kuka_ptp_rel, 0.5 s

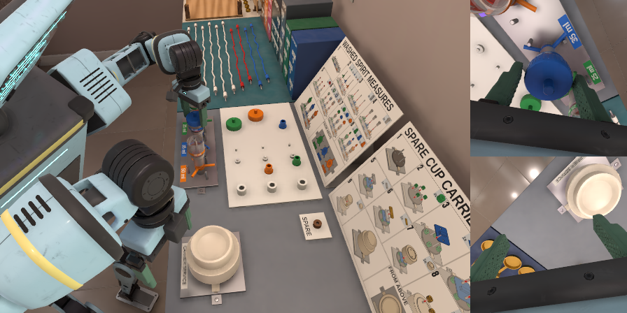R joints 140 14 -91 85 -70 96 -108, 497 -22 237, 0 0 -100, 0 100 0, 110. L joints -27 76 74 138 98 -108 109, 280 434 132, -1 0 -100, -95 30 1, 66. Torso joints 379. Base. Camera 737 -219 755, -31 63 -71, 91 41 -4

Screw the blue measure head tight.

R: PTP_REL {A1 0.35, A2 -0.02, A3 0.18, A4 -0.11, A5 0.14, A6 0.25, A7 0.00}
L: PTP_REL {A1 -3.80, A2 0.33, A3 3.98, A4 -0.02, A5 0.76, A6 0.68, A7 53.00}
L: GRIP(49.9)
SET_torso({t1 -2.4})
